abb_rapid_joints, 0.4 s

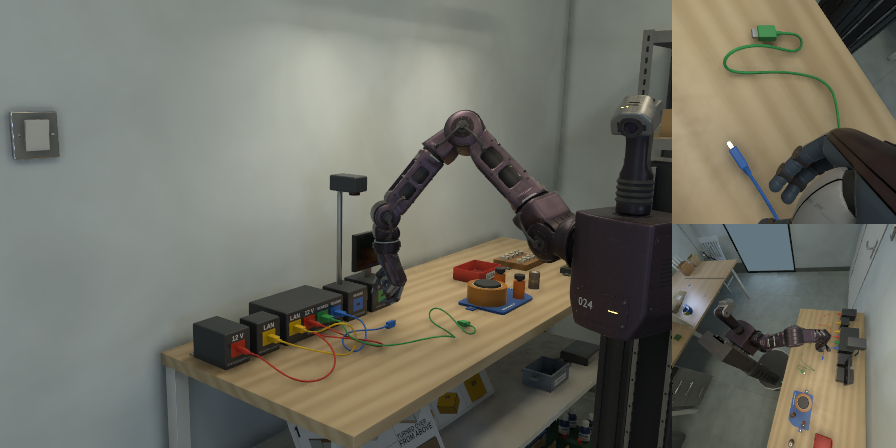R joints -11 137 -41 109 -35 42 31, 291 -491 94, 31 -45 -84, -48 69 -54, 20, tips 13 23 105, 20 56 105, 5 56 105, -8 33 55, -18 33 50. Torso joints 572. Base. Camera 1142 790 574, -48 -85 -20, -87 49 1
MoveAbsJ [-11.3,136.8,-40.5,108.6,-34.9,42.1,31.2], vmax, fine, tool0;
g_MoveTo 20.3;
Set_thumb [12.9,23.0,104.8];
Set_index [19.8,56.1,105.2];
Set_middle [4.8,55.7,105.3];
Set_ring [-8.5,33.4,55.2];
Set_little [-18.1,33.1,49.7];
Set_torso [572.3];
Set_base [0.0,0.0,0.0];

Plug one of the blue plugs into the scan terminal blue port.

MoveAbsJ [-31.8,134.6,-28.5,88.5,-23.4,65.8,42.7], vmax, fine, tool0;
g_MoveTo 19.8;
Set_thumb [13.1,23.0,104.8];
Set_middle [4.8,56.1,105.3];
Set_ring [-8.5,33.4,55.1];
Set_little [-17.9,33.1,49.9];
Set_base [0.1,0.0,0.0];
